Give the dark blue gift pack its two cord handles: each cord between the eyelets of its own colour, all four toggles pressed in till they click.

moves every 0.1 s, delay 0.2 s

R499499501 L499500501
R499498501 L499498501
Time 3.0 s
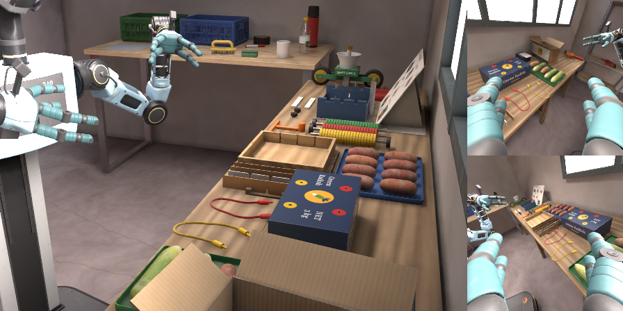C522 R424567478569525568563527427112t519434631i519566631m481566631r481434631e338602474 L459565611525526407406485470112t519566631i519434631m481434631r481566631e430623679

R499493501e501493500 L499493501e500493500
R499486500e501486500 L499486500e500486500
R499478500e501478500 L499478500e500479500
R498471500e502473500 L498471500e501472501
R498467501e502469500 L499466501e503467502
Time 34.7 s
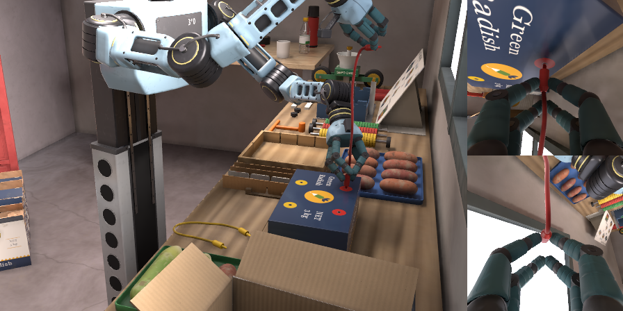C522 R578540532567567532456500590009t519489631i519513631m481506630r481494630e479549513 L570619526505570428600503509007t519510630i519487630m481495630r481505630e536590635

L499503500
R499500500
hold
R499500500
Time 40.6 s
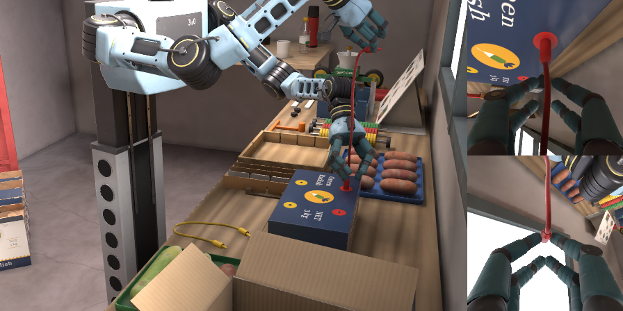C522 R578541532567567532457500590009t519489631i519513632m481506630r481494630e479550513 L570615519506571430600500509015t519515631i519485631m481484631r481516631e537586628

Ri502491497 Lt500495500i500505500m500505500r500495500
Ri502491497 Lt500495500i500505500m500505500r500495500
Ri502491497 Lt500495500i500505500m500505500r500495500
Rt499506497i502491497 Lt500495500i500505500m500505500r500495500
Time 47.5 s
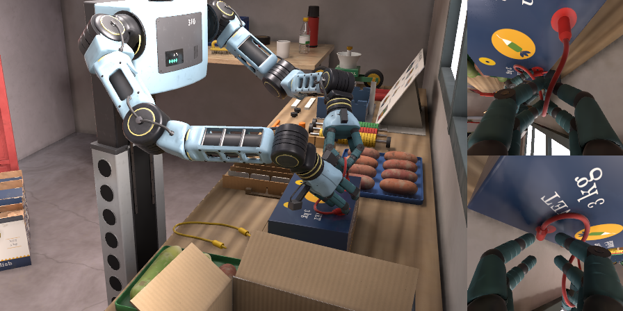C522 R559622498560570539446500584028t518478631i519522631m481522631r481478631e455584506 L563610516499571429600500499000t519504629i519495631m481495630r481505630e537585626

R480484489e487501493 L495490494
R479482488 L495487492
R481482489 L494485490
R486483492500500501500 L494485490
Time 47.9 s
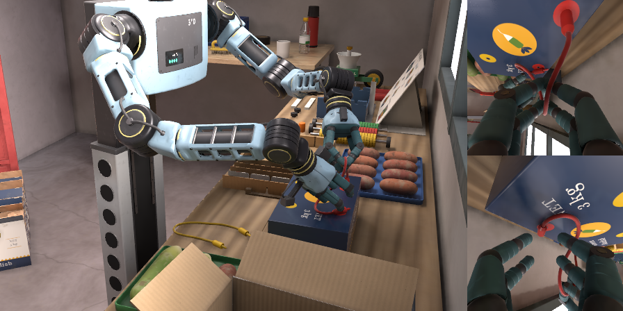C522 R554618495560570538446500584033t518475631i519525631m481524631r481476631e451584504 L563608515499571429600500498000t519504630i519495631m481495630r481505630e537584625

R492485497 L493484489
R496489499 L494484490
L494484490500501499500
L494484489
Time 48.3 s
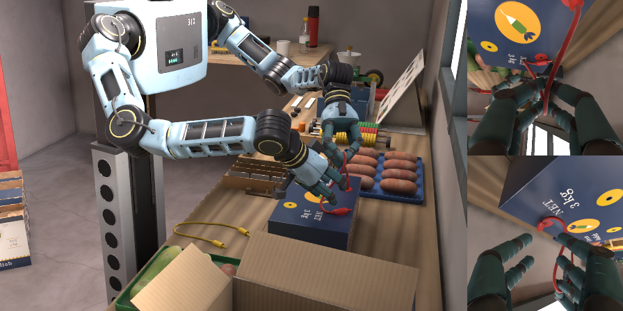C522 R550613492559571538446500584033t518475631i519525631m481524631r481476631e447584502 L561604511499571429600500499000t519504630i519495631m481495630r481505630e537581622

L494484490
L493484489
L494484490
L495485492
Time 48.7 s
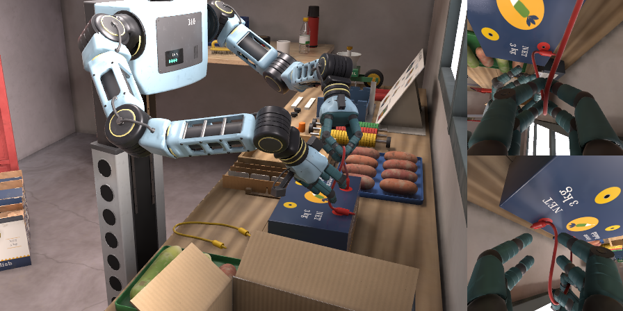C522 R550612492559571538446500584033t518475631i519525631m481524631r481476631e447583501 L559599507499571429600500498000t519504630i519495631m481495630r481505630e537578618

L496486495
L497487498
L498489500
L499490501
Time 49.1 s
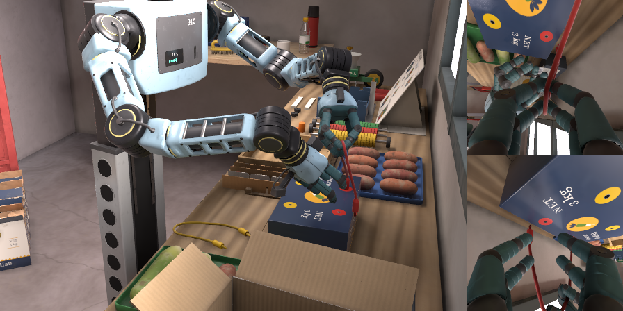C522 R550612492559571538446500584033t518475631i519525631m481524631r481476631e447583501 L558594504499571430600500498000t519504630i519495631m481495630r481505630e537575615

L499492501
hold
hold
hold
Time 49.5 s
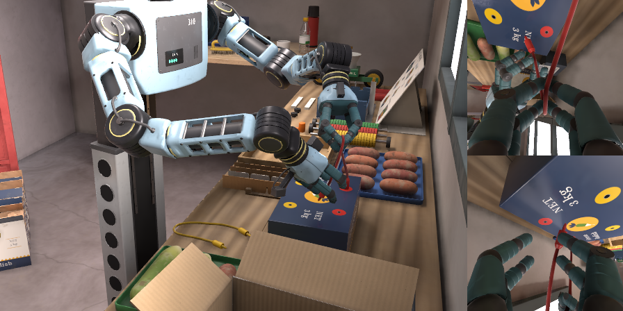C522 R550612492559571538446500584033t518475631i519525631m481524631r481476631e447583501 L557591504499571429600499498000t519504630i519495631m481495630r481505630e537574614

hold
hold
hold
hold
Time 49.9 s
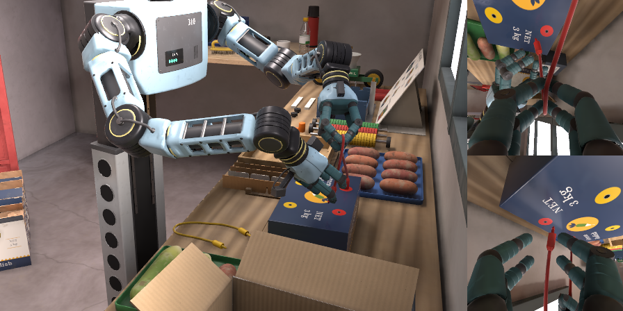C522 R550612492559571538446500584033t518475631i519525631m481524631r481476631e447583501 L557591504499571429600500498000t519504630i519495631m481495630r481505630e537574614

hold
hold
hold
hold
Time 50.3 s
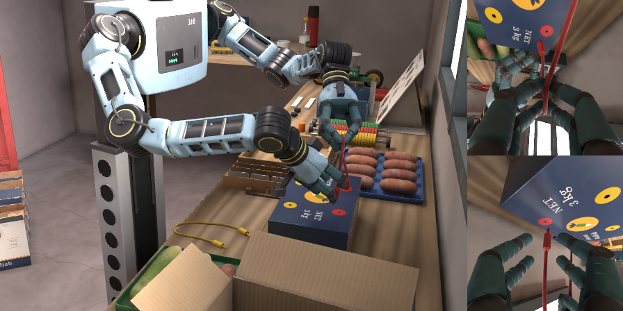C522 R550612492559571538446500584033t518475631i519525631m481524631r481476631e447583501 L557591504499571429600500498000t519504630i519495631m481495630r481505630e537574614

hold
hold
hold
hold
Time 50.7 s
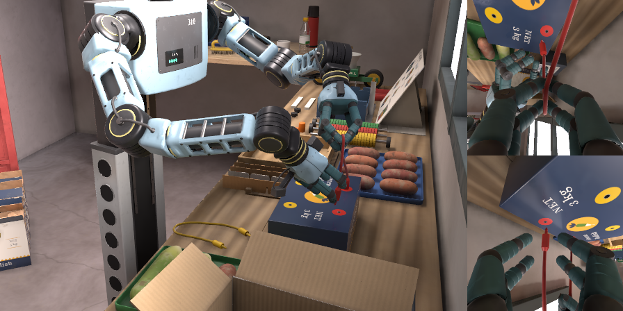C522 R550612492559571538446500584033t518475631i519525631m481524631r481476631e447583501 L557591504499571429600500498000t519504630i519495631m481495630r481505630e537574614

hold
R504500505t500505500i500495500m500496500r500504500
R509500508
R515500512t500501500i500499500m500499500r500501500
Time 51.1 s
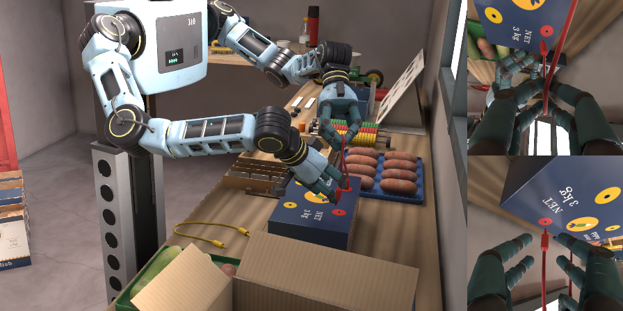C522 R550612492559571538446500584033t518475631i519525631m481524631r481476631e447583501 L557591504499571429600500498000t519504630i519495631m481495630r481505630e537574614

R517500513t500504499i500494499m500494499r500506499
R517499514500500499500t501500500i500499500m500500501r500500501
R515499512t500505499i500492498m500493498r500507498
R510499509t500509498i500487496m500488496r500512496
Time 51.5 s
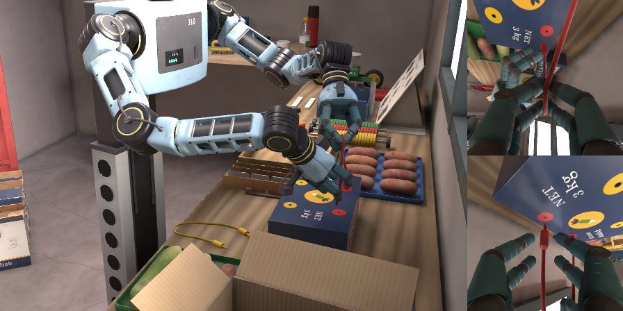C522 R555612495559571539446500584024t518480631i519520631m481520631r481480631e451583503 L557591504499571429600500498000t519504630i519495631m481495630r481505630e537574614

Rt500500501i500501500m500500501r500500501
Rt500497501m500504501r500496501
Rt500494501i500508502
Rt500497500m500504501r500496501
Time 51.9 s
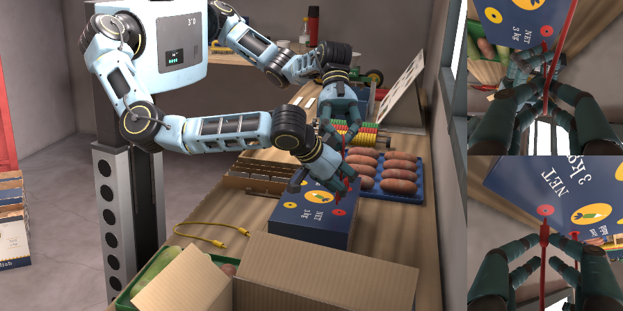C522 R558612498560570539446500584013t518484630i519514629m481514629r481486629e454582504 L557591504499571429600500498000t519504630i519495631m481495630r481505630e537574614

Rt500499500i500502501
hold
hold
hold
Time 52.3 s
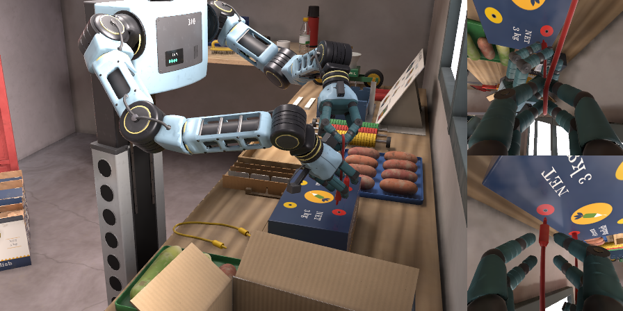C522 R558612498560570539446500584024t519480631i519520631m481520631r481480631e454582504 L557591504499571429600500498000t519504630i519495631m481495630r481505630e537574614

hold
hold
R500500501
R501500501499499500500
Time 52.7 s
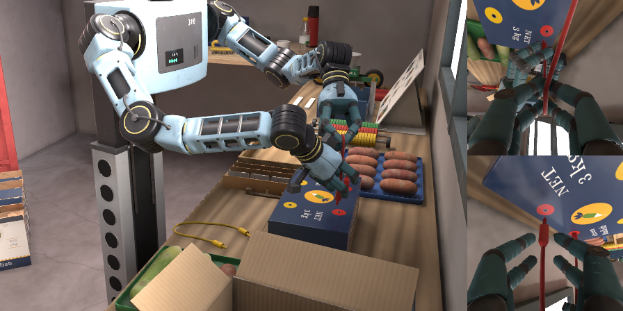C522 R558612498560570539446500584024t519480631i519520631m481520631r481480631e454582504 L557591504499571429600500498000t519504630i519495631m481495630r481505630e537574614

R501500502
R501500502
hold
hold
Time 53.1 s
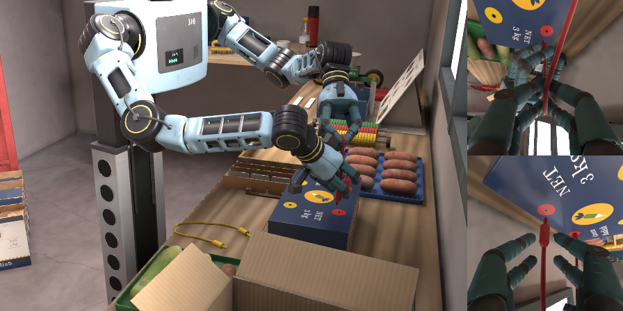C522 R559613498559571539445500583024t519480631i519520631m481520631r481480631e454582504 L557591504499571429600500498000t519504630i519495631m481495630r481505630e537574614

hold
Rt500505500i500495500m500495500r500505500
hold
Rt500505500i500495500m500495500r500505500
Rt500505500i500495500m500495500r500505500
Rt500505500i500495500m500495500r500505500
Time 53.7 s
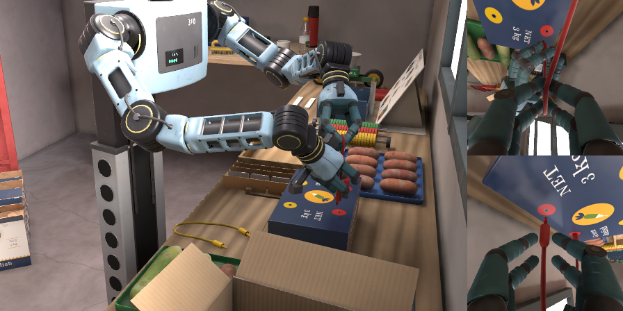C522 R559613498559571539445501583016t519484631i519516631m481516631r481484631e455582504 L557591504499571429600500498000t519504630i519495631m481495630r481505630e537574614

Rt500505500i500495500m500495500r500505500
Rt500499500i500499500m500495500r500505500
Rm500495500r500505500
Rt500499499m500495500r500505500
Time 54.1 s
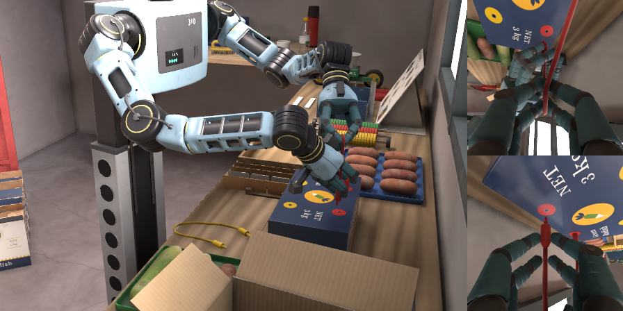C522 R559613498559571539445501583011t519487632i519514632m481511631r481489631e455582504 L557591504499571429600500498000t519504630i519495631m481495630r481505630e537574614

Rt500502500i500497499
Rt500510496i500485494m500489494r500511494
Rt500518492i500474486m500478486r500522486
Rt500523488i500466479m500471479r500529479
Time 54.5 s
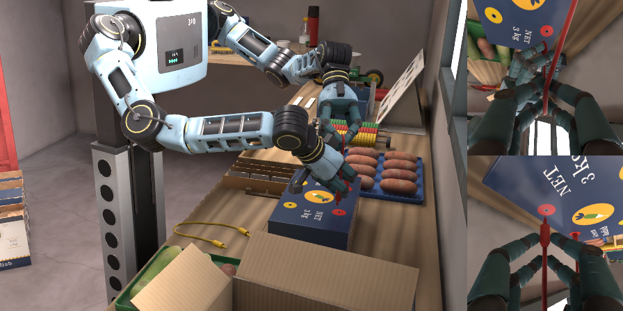C522 R559613498559571539445501583012t519486631i519514632m481507631r481493631e455582504 L557591504499571429600500498000t519504630i519495631m481495630r481505630e537574614

Rt500521489
Rm500473481r500527481
hold
hold
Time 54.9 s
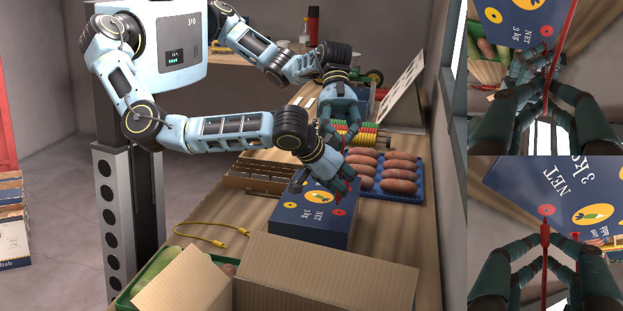C522 R559613498559571539445501583007t519489630i519512631m481505630r481495630e455582504 L557591504499571429600500498000t519504630i519495631m481495630r481505630e537574614

R500500502 L499500502
R500501502501500499500 L499502502
R500503502 L500505503
R499504502502500498500 L500506503
R499505502 L500507503
R500505502502500498500 L500507503
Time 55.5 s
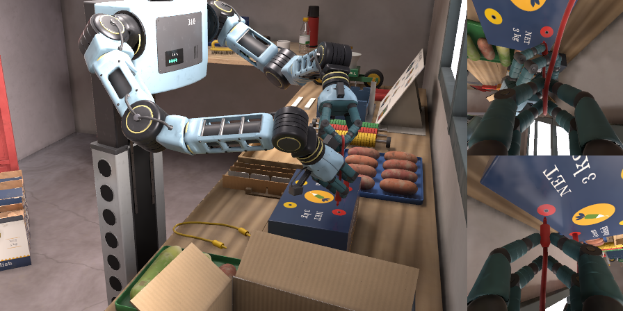C522 R559614498560570539445500583007t519489630i519512631m481505630r481495630e455582505 L557592504499571429600499498000t519504630i519495631m481495630r481505630e537574614

R500505502502500498500 L500507503
R500505503502500498500 L500506503
R500505503502500498500 L500506503
R500504503 L500506502
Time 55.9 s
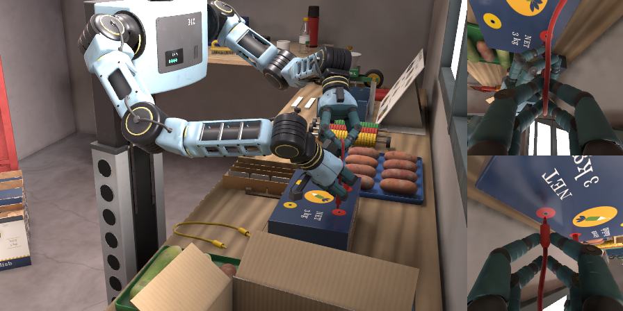C522 R559615498561568541445499583007t519489630i519512631m481505630r481495630e455583505 L558595505499571429600500498000t519504630i519495631m481495630r481505630e537575615

R501504503 L500506502
R501503503500501499500 L499506502
R502503504 L499506502
R502503504 L499506502
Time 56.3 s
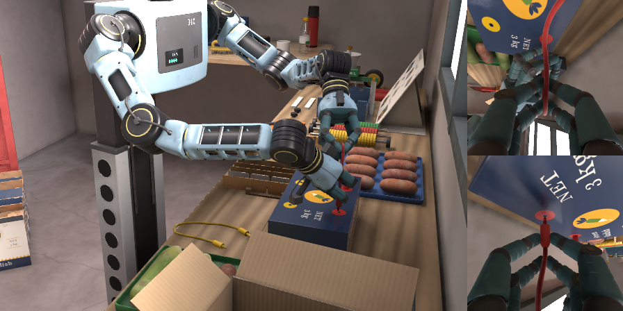C522 R560617499562566542445499583007t519489630i519512631m481505630r481495630e454584506 L558597505499571429600500498000t519504630i519495631m481495630r481505630e536576615

R501504503500500500500 L499505502
R500505502 L500505501
R500505501 L500505501
R499506501 L499505501
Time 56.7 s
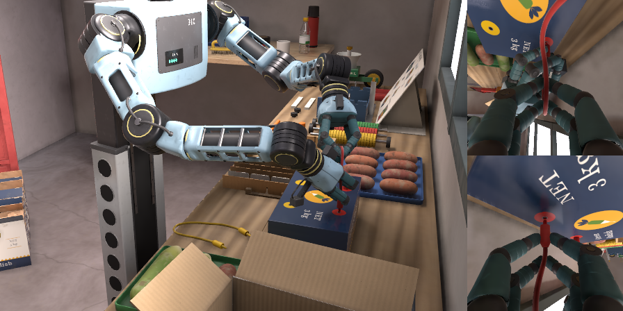C522 R560619499563566542445499584007t519489630i519512631m481505630r481495630e455584507 L558599505499571429600500498000t519504630i519495631m481495630r481505630e536577616

hold
hold
hold
hold
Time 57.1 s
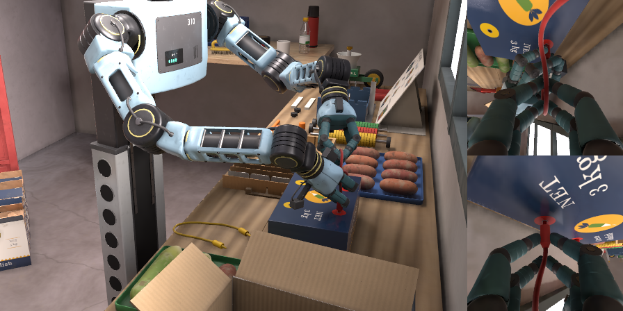C522 R560620499563566542445499584007t518489630i519512631m481505630r481495630e455584507 L558600505499571429600499498000t519504630i519495631m481495630r481505630e536577616

R499503501
R499506501t500525486i500461472m500467474r500533474
R499508502t500526485i500460470m500466472r500534472
R500510502
R500511501
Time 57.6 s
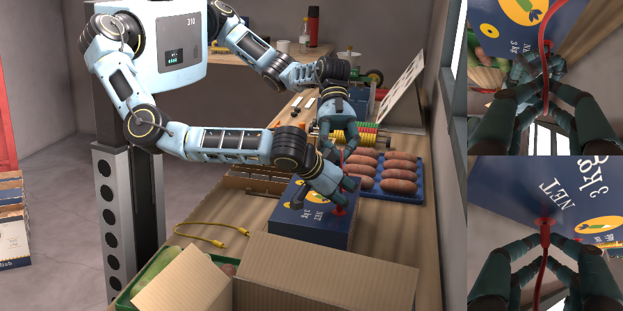C522 R560620499563566542445499584007t518489630i519512631m481505630r481495630e455584507 L558600505499571429600499498000t519504630i519495631m481495630r481505630e536578616

R500512501
R500511501
hold
R500505502
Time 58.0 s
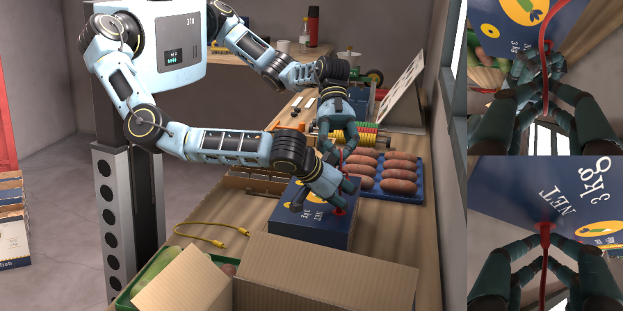C522 R560622499563566542445500584007t518489630i519512631m481505630r481495630e456585507 L557600505499571429600499498000t519504630i519495631m481495630r481505630e536577616

R500502502
R500501502 L501500500
hold
hold
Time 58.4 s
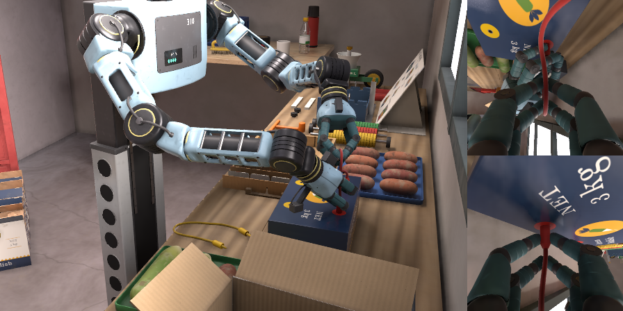C522 R560622499563566542445499584007t518489630i519512631m481505630r481495630e456584507 L558601505499571429600499498000t519504630i519495631m481495630r481505630e536577615

hold
R500499501
hold
hold
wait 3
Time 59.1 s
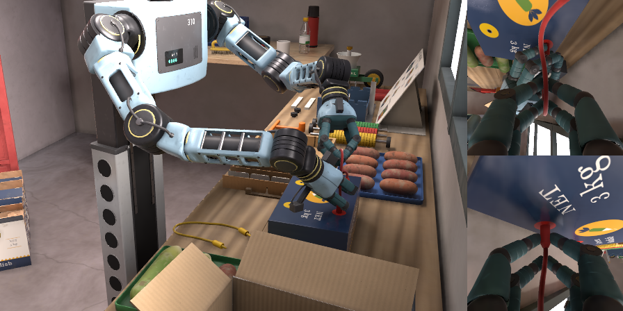C522 R560621499563566542445499584007t518489630i519512631m481505630r481495630e455585507 L558600505499571429600499498000t519504630i519495631m481495630r481505630e536577616

Rm500467472r500533472
Rm500468472r500532472
Rt500526484
Rm500469472r500531472
hold
Rm500470473r500530473
Rt500521488i500466478m500476480r500524480
R500500502t500509497i500486494m500494495r500506495
R500502502t500499500i500501500m500507501r500493501
Rt500497500i500503500m500510501r500490501
Rt500495500i500504500m500511502r500489502
Rt500488500i500510499m500516502r500484502
Rm500513503r500487503
